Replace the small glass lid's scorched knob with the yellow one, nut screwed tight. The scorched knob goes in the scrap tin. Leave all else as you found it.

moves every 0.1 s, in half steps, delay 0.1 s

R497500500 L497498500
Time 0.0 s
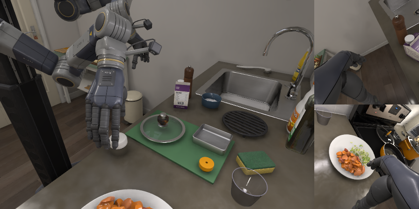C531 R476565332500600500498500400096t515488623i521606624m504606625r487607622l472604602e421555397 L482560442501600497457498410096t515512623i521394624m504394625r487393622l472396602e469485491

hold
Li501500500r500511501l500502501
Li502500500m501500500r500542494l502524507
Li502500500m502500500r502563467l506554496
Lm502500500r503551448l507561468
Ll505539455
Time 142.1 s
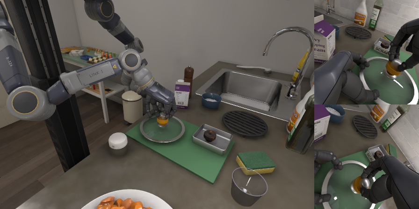C531 R506592387500600501598500483018t511530624i524561625m506563625r490540559l479539553e414563354 L502604405515561422401509488061t519490625i524415626m509413624r491460565l479461559e466560517

Ri498490497
Rt510522493r500501499l500501499
Rt511522492
Rt508517495i498493498m500490496
Rt503506499i499498499m500497499
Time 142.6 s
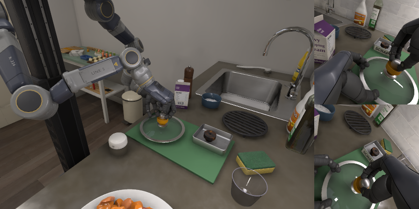C531 R506592387500600500597500476017t511530624i524561625m506563625r490541557l478541551e415563354 L502604405515561422401509488061t519490625i524415626m509413625r491460565l479461559e466560517

R498498499500500503500t500499500i500501500m500501500r500499500l500499501
Rt500498500i500502500m500502500
R500500500500500500500t500497500i500503500m500503500
Rt500496500i500504500m500504500
R497500500500496500500t503494500i499507500m500505500r500499502l501499502
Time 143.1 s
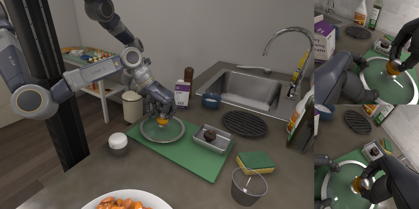C531 R506592387500600500597500477022t510527624i525564625m506565626r491540557l478540552e415562354 L502604405515561422401509488061t519490625i524415626m509413624r491460565l479461559e466560517

R497500500500478500500t504497500r499501505l501499505
R497500500500460500500r500500505
R498500499500452500500i500501500r500499504
R498498499500454500500t501500501r500499503l500500502
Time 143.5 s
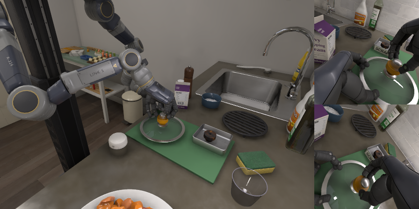C531 R506592387500600500600500497032t514523624i524570625m506570626r490540562l479539557e413562351 L502604405515561422401509487061t519490625i524415626m509413624r491460565l479461559e466560517

R500498500501472498500l500500502
R500500500t501500500r500500502
Rl500500501
Rr500501501l500500501
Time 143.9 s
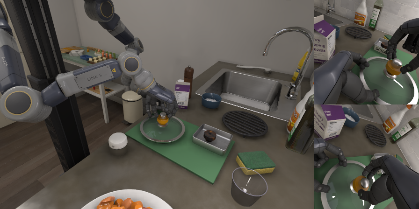C531 R506592387500600500599500514032t514523624i524570625m506570626r490539565l479539559e412561350 L503604405515561422401509487061t519490625i524415626m509413624r491460565l479461559e466560517

Rt501504500i500496500m500495500r500501501
Ri500495500m500494500
Rt500504500i500495500
Rt500504500i500495500m500494499
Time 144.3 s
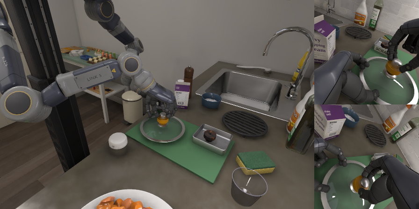C531 R506592387500600500599500514025t515526624i524567625m506566626r490540566l478539559e412561350 L503604405515561422401509487061t519490625i524415626m509413624r491460565l479461559e466560517

R497498500499502502500t500504500i500495500m500494500
Rt500501500i500497500m500499500
Rt501508498i499496499m500496498r500500499l500501499
Rt502517494i498492497m500491495r500500497l501501498
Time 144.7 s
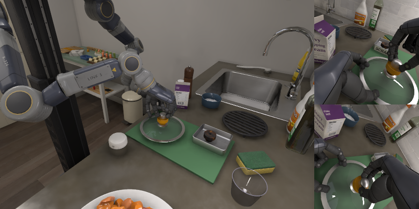C531 R506592387499600500599501513020t515528624i524564626m506564626r490540566l478539559e413561350 L502604405515561422401509487062t519490625i524415626m509413624r491460565l479461559e466560517

R497500500500502500500t502525491i498488495m500487494l501501497
Rt501516495i499492497m500491496r500500497
R500498500500504500500t501515496r500500497l500500498
R500498500502520501500l500500498
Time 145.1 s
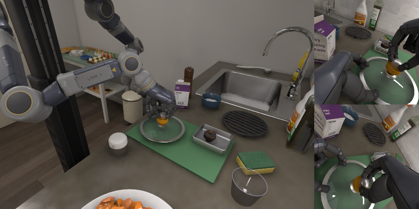C531 R506592387499600500599501511018t515530624i524563625m506563625r490540562l479540556e413561350 L502604405515561422401509487062t519490625i524415626m509413624r491460565l479461559e466560517

R499498502500538500500m499492497r500500497l500500498
R499498502500546500500
R500498500500544500500t504515495r500500497l500501498e513500517
R498498499498528499500t506518494i498492498m500490496l500501498
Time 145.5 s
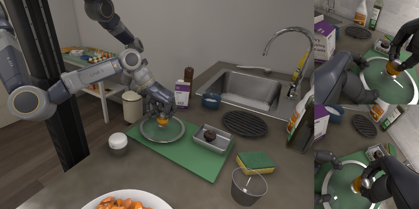C531 R506592387499600501599501484018t511530624i524562625m506563625r491540559l479540554e414563353 L502604405515561422401509488061t519490625i524415626m509413624r491460565l479461559e466560517

R498498499498512499500t508520493i498492497m500489495r499501498l500501498
Rt509523492i498491497m500487494l500501498
hold
Rr500501499
Rt510523492
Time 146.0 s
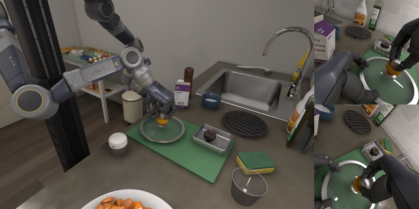C531 R506592387500600500597500476017t512530624i524561625m507563625r490542556l478542551e415562355 L502604405515561422401509488061t519490625i524415626m509413624r491460565l479461559e466560517

R500496497
Rr500502499
hold
R498496499
Rt510523491
hold
L498500499500500500500
Rt511523491
hold
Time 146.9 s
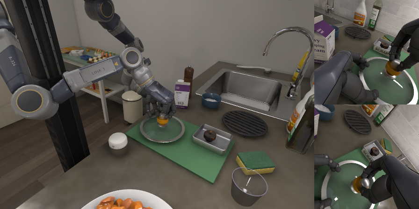C531 R506592387500600500597500476017t514530624i524562625m507563625r490543556l478542551e415562354 L503604405515560421401509488061t518490625i524415626m507413625r491460565l479461559e466560518

L497502500
L497498500500500500500
hold
hold
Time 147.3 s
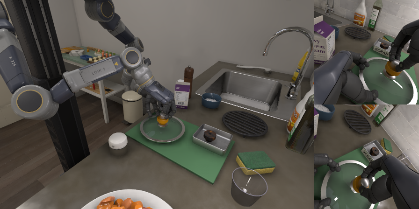C531 R506592386500600500597500476017t516530624i524563625m507562625r490543556l478542551e415562354 L503603405515560421401509488061t517490625i524415626m506413625r491460565l479461559e466560518

R499496502t506523492i497489496m499489495
hold
L497498500
hold
hold
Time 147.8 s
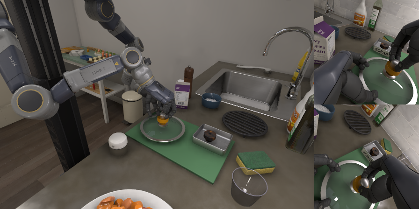C531 R506592387500600500597500476017t519530624i523563625m506561625r490543556l478542551e415562355 L503603405515560421401509488061t516490625i524415626m506414625r491460565l479461559e466560518

Rt501522492i498487496m500491496
R496496499500498500500t500514496i499492498m500495498
R496496499500494500500t500502500i500499500m500499500 Lt499502500i500499500m500499501
R497496500500490500500t500499500i500501500m500501500 Lt499504500i500497500m500498501r499500501l500500501
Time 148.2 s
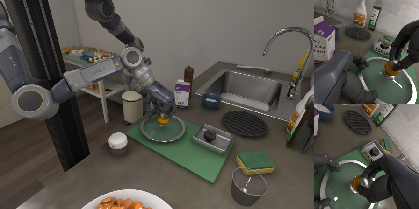C531 R506592387499600500597500477018t521530624i523564625m506561625r490543556l478542551e415562354 L503603405515560421401509488062t516491625i524414626m506414625r491460565l479461559e466560518

R497498500500484500500t500498500i500502500m500502500 Lt499504500m500498500
R496498499500478500500t500497499i500503499m500504499 Lt499504500r500500501
R496498499502476501500t499494500i500506500m500508500r500499501l500499501
R497496500502480501500t497486500i500515500m500518500r500499502
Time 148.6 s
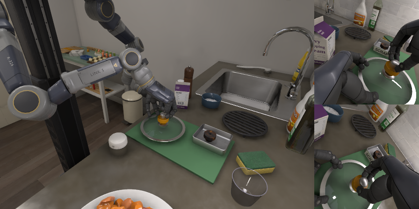C531 R506591387499600500600501490024t521527624i523568625m506564625r490543556l478542551e414562353 L503603405515560421401509488068t516494625i524412626m506412625r490460566l479461560e466560518

R497490500t496485500i500515500m500517500r500498506l501498505 Lt499502499
R496480499500498497500t496489500i500510500m500512500r500499504l501499504
R491468496499500494500r500497504l501498504 L497500500502498501500
R484460491500500490500t498498500r500499505l500500504 L495490504503498502500
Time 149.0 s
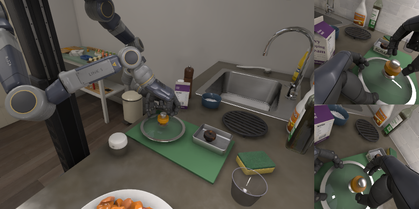C531 R506588387500600500600500497056t517512624i523583625m506582625r490541561l479540555e414561352 L503603405515560422401508488069t516496624i524412626m506412625r490460566l479461560e466560518

R476460485499498482500l500500504 L494466511t498501500
R466466482497498473500r500501503l500500502 L494440525t500499500
R460470480497498468500l500500501e426538495 L490422544
R458472479498498466500r500500501 L485422554
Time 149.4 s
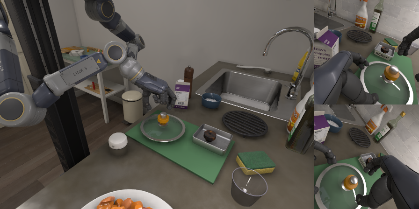C531 R501580383516599499599484498058t515511624i523583625m506583625r490540565l478539559e406565350 L502594409515561422401508487070t515496624i524412626m506412625r490460566l479461560e467556521

R459472478497496468500 L488440543
R464476481496498472500 L493464527
R475484487497498480500 L497484510
R487492491499498487500
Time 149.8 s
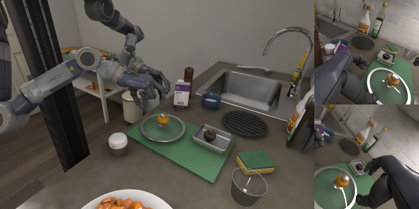C531 R494575379538592497592462500058t515511624i523583625m506583625r490540566l478539559e388574354 L500583418515561422401508487069t515495624i524412626m506412625r490460566l479461560e466545530

L498500499
R497500500
hold
hold
hold
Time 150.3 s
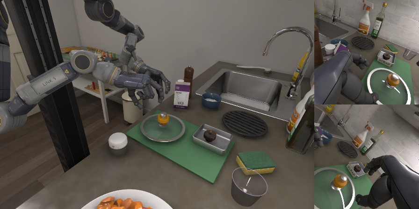C531 R494574378542591497591458501058t515511624i523583625m506583625r490540566l478539559e384576356 L500583418515561422401508487069t515495624i524412626m506412625r490460566l479461560e466545531

hold
R496500499 L497498498
hold
hold
hold
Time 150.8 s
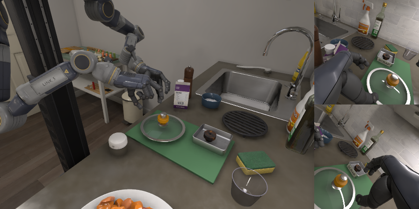C531 R494574378541591497591459501058t515511624i523583625m506583625r490540566l478539559e384576356 L500583417515561422401508487069t515495624i524412626m506412625r490460566l479461560e466545531

hold
hold
hold
hold
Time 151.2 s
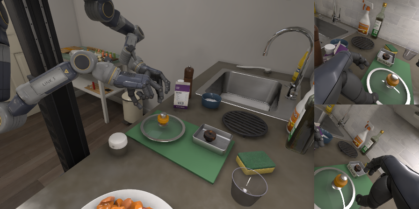C531 R494574378541591497591459501058t515511624i523583625m506583625r490540566l478539559e384576356 L500583417515561422401508487069t515495624i524412626m506412625r490460566l479461560e466545531

hold
hold
hold
hold
